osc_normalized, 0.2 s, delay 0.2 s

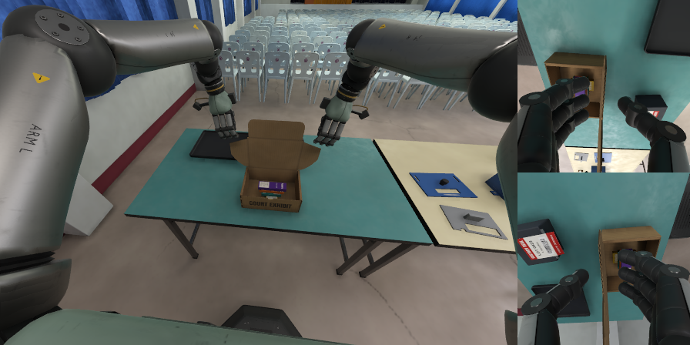R 687 -167 269, 0 21 -98, -100 0 0, 35, tips 0 -28 145, 23 25 146, 0 25 146, -23 25 146. L 691 167 271, 1 -22 -97, 100 -1 1, 34, tips 0 27 145, 23 -25 147, 0 -25 146, -23 -25 147. Base. Head 6 46. Camera 137 8 630, 69 7 -72, 10 -99 0

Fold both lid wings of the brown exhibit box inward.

[0.016, 0.051, -0.124, 0.000, 0.000, 0.000, 0.59, 0.000, 0.028, 0.000, 0.000, -0.027, 0.006, 0.000, -0.027, 0.006, 0.000, -0.027, 0.006, 0.004, -0.016, -0.134, 0.001, 0.001, 0.014, 0.60, 0.000, -0.026, 0.000, 0.000, 0.023, 0.000, 0.000, 0.020, 0.000, 0.000, 0.028, 0.000, 0.000, 0.000, 0.000, 0.000, 0.000]
